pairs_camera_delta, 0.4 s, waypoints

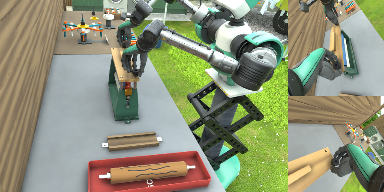R -99 -266 1159, -7 83 55, -71 -44 56, 31, tips 15 25 124, 21 71 125, 3 71 125, -13 67 121, -28 69 109. L -30 -101 918, -8 84 54, 56 49 -67, 30, tips 17 -25 124, 22 -70 126, 3 -71 126, -13 -64 122, -28 -65 110. Base. Camera 664, 8 -83 -55

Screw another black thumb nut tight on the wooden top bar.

R: position x=+3 y=+0 z=+1 rotation rx=+3.5 ry=-42.0 rz=-28.1 grip=+2 thumb thumb_x=+0 thumb_y=-2 thumb_z=+0 index index_x=+0 index_y=+1 index_z=+0 middle middle_x=+1 middle_y=+0 middle_z=+0 ring ring_x=+0 ring_y=+4 ring_z=+0 little little_x=+0 little_y=+5 little_z=+0 | L: position x=-2 y=-3 z=+3 rotation rx=+4.8 ry=-41.7 rz=-26.8 grip=+5 thumb thumb_x=-1 thumb_y=+3 thumb_z=+0 index index_x=-1 index_y=-2 index_z=+0 middle middle_x=+1 middle_y=-1 middle_z=+0 ring ring_x=+0 ring_y=-8 ring_z=+0 little little_x=+1 little_y=-9 little_z=+0 | base forward=+0 left=+0 turn_left=+0.0
